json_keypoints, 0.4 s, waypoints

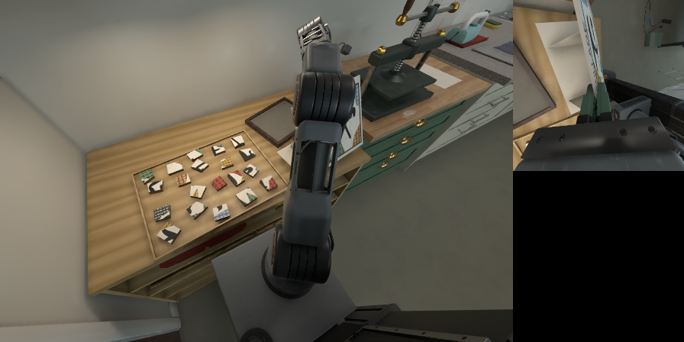R 429 -369 278, -44 -31 -84, -86 -12 50, 3. Base. Head -27 54. Camera 5 132 666, 52 -27 -81, -46 -89 0
{"arm": {"points": [482.2, -331.8, 378.5, 438.5, -367.7, 272.0, 419.1, -370.4, 283.3]}, "base": [0.0, 0.0, 0.000], "head": [-0.476, 0.943]}

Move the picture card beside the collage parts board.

{"arm": {"points": [483.0, -246.2, 388.6, 459.9, -299.0, 282.8, 446.0, -309.2, 292.8]}, "base": [0.1, 0.0, 0.000]}
